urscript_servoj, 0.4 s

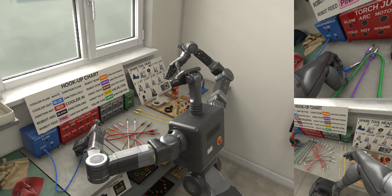R joints 143 72 -88 101 -58 95 -121, 396 -280 331, -27 55 -79, 94 -3 -34, 96, tips 15 -12 123, 21 106 124, 4 106 125, -13 107 122, -28 104 102. L joints 101 68 -98 111 -130 69 -85, 555 352 10, 14 -17 -98, -78 -63 0, 8, tips 17 -30 106, 18 -64 107, 6 -43 74, -10 -40 66, -21 -39 60. Torso joints 169. Base. Camera -433 992 974, 56 -68 -47, -77 -64 2
servoj([2.5016, 1.2504, -1.5401, 1.7633, -1.0143, 1.6601, -2.1147]) # right
rq_move(0) # right
set_thumb([0.015, -0.012, 0.123]) # right
set_index([0.021, 0.106, 0.124]) # right
set_middle([0.004, 0.106, 0.125]) # right
set_ring([-0.013, 0.107, 0.122]) # right
set_little([-0.028, 0.104, 0.102]) # right
servoj([1.7545, 1.1927, -1.7020, 1.9341, -2.2727, 1.2046, -1.4775]) # left
rq_move(234) # left
set_thumb([0.017, -0.030, 0.106]) # left
set_index([0.018, -0.064, 0.107]) # left
set_middle([0.006, -0.043, 0.074]) # left
set_ring([-0.010, -0.040, 0.066]) # left
set_little([-0.021, -0.039, 0.060]) # left
set_torso([0.169])
set_base([0.000, 0.000, 0.0000])

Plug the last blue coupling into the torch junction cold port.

servoj([2.5009, 1.2497, -1.5405, 1.7624, -1.0143, 1.6597, -2.1152]) # right
servoj([1.7239, 1.1845, -1.7117, 1.9248, -2.3058, 1.1798, -1.4529]) # left
set_index([0.017, -0.064, 0.107]) # left
set_middle([0.006, -0.042, 0.073]) # left
set_base([0.000, 0.000, -0.0004])
